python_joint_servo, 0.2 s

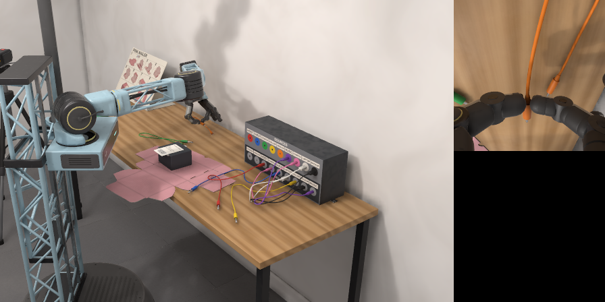R joints -29 87 80 70 -94 95 68, 507 680 63, 21 -21 -96, 85 53 7, 4, tips 0 -16 158, 30 99 175, 0 11 160, -30 94 177. Torso joints 538. Base. Camera 611 -1929 1112, 1 91 -42, 100 -1 0
arm.servo_j([-0.506, 1.523, 1.389, 1.227, -1.637, 1.655, 1.182])
arm.gripper.move(0.004)
arm.move_thumb(0.000, -0.016, 0.158)
arm.move_index(0.030, 0.099, 0.175)
arm.move_middle(0.000, 0.011, 0.160)
arm.move_ring(-0.030, 0.094, 0.177)
torso.move(0.538)
base.move(0.000, 0.000, 0.000)

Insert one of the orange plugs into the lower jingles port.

arm.servo_j([-0.439, 1.490, 1.412, 1.339, -1.643, 1.664, 1.122])
arm.gripper.move(0.000)
arm.move_thumb(0.000, -0.005, 0.152)
arm.move_middle(0.000, -0.004, 0.151)
